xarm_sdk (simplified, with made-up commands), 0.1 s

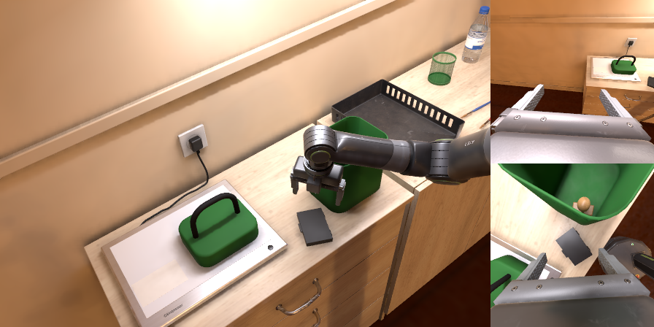R 428 -449 133, 3 -18 -98, -98 20 -6, 102. L 557 296 441, 70 -51 -50, -63 -76 -11, 110. Camera 386 275 940, 21 -70 -68, -98 -19 -11
right.set_servo_cartesian([427.7, -449.5, 133.3, -176.3, -9.8, -102.0])
right.set_gripper_position(785)
left.set_servo_cartesian([557.1, 295.6, 441.3, -167.1, -59.2, -50.9])
left.set_gripper_position(850)

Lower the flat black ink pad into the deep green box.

right.set_servo_cartesian([428.0, -443.1, 107.7, -176.4, -11.9, -92.9])
left.set_servo_cartesian([557.2, 295.6, 441.3, -167.0, -59.3, -50.9])
